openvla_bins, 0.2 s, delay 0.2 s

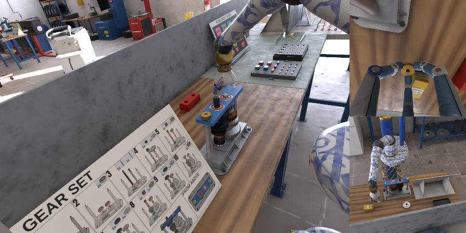R 230 -69 948, 17 83 54, -54 -37 75, 24, tips 0 -20 146, 17 11 146, -16 11 146. Base. Camera 555, -17 -83 -54

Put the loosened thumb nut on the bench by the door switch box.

129 134 132 129 130 129 16 128 128 128 128 128 128 128 128 128 128 128 128
